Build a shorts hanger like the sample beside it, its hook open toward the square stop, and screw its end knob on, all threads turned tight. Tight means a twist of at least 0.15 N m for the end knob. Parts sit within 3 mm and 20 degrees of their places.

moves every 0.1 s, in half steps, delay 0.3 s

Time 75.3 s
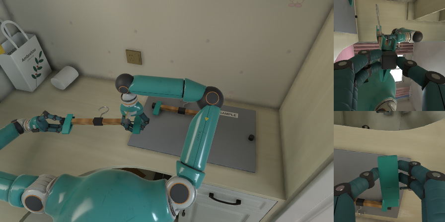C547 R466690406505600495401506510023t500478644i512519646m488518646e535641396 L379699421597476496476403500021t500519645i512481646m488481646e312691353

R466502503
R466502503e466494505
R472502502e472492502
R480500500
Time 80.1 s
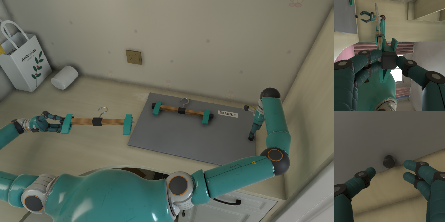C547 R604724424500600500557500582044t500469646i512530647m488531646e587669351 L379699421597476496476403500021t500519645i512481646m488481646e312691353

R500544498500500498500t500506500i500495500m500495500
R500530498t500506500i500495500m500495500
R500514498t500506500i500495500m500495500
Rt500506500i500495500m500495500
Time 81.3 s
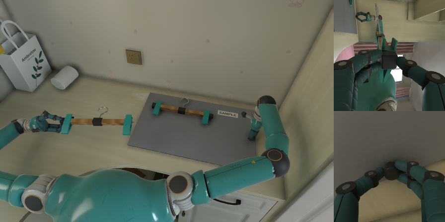C547 R604734423500600500557500582015t500485645i512517647m488519647e587671351 L379699421597476496476403500021t500519645i512481646m488481646e312691353

R424442497506426521500
R412444498511414524500t500518492i500485494m500484494
R407446497514410528500t500520490i500483493m500482493
R405448497520410529500t500523489i500481492m500480492
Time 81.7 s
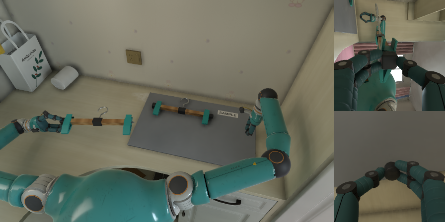C547 R595722423491600501531502595014t500486645i512517647m488519647e587670350 L379699421597476496476403500021t500519645i512481646m488481646e312691353

R405448497525410530500t500524488
R407448497530412528500m500480492 L502498500499500496500
R405448497534414528500t500523488i500481492 L504496501
R405448497538414527500 L507492505498500492500
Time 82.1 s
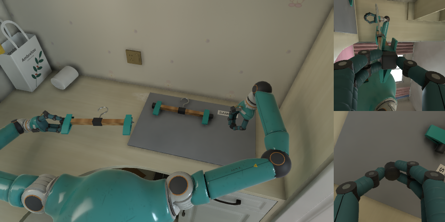C547 R575710423471596501466489594014t500486645i512517646m488518646e587668349 L379699421597476496476403500021t500519645i512481646m488481646e312691353

R403448497543416528500 L514488507498500488500
R405450497547420529500 L519484510498500482500
R405450497553422530500 L523480512498500480500
R405448497557426529500e495492507 L523478512498500480500
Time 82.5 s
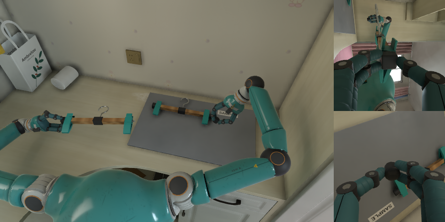C547 R554699422452588501424458549014t500487645i512517646m488518646e587668350 L380698422596474496474404501021t500519645i512481646m488481646e312691354

R405448497561428528500e495490507 L525480513498498480500
R405448497565432527500t500521490i500483493m500481493e495492513 L523482514498498480500
R405450497567436527500t500517492i500485494m500484494e495494515 L521482512496500482500
R405450497569438529500t500519491i500483493m500482493e495496515 L516486509497500486500
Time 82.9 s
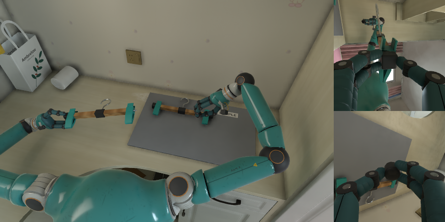C547 R533687422434576501426436482014t500487645i512517646m488518646e586667352 L385694424592462496462408503021t500519645i512481646m488481646e312696357

R403450497574442530500t500522489i500481492m500480492e492492520 L511490504
R405450497577446529500t500523488m500479491e492494520 L504496501499500494500
R405448497581450528500
R405450497581456528500
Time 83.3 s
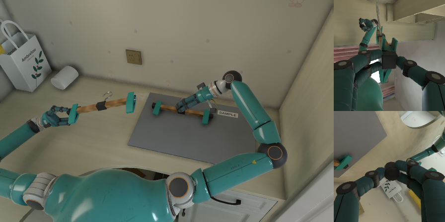C547 R512676422420561501461449423014t500486645i512517646m488518646e585665355 L389691427588453497453412504021t500519645i512481646m488481646e314703359

R405454497579460527500
R414466497566470523500e489518543
R426478499551480518500e489522543
R449492500529490510500e490518533
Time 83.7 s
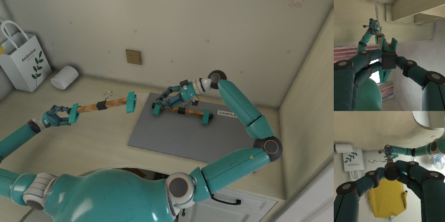C547 R491665421410543501499500400014t500487645i512517646m488518646e583664361 L389690427588452497452412504021t500519645i512481646m488481646e314704359

R469500500511496504500t500520490i500482492m500481492e492510522
R486502501502500502500t500516493i500486494m500485494
hold
hold
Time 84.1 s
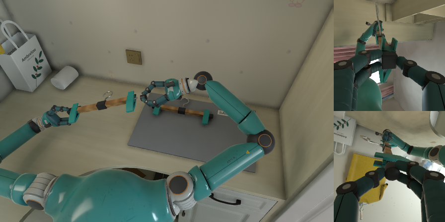C547 R477661422406534501510532406014t500486645i512517646m488518646e580667370 L389691427588452497452412504021t500519645i512481646m488481646e314704359

hold
R498500500
R496500501
R495500503e496508511
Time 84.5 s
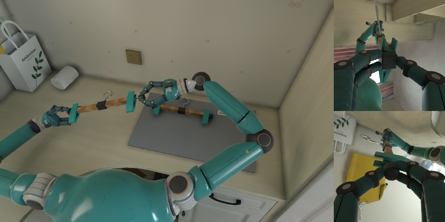C547 R476661422406533501510532406014t500486645i512516646m488518646e580668371 L389690427588452497452412504021t500519645i512481646m488481646e314704359

R495500503e497512513
hold
hold
hold
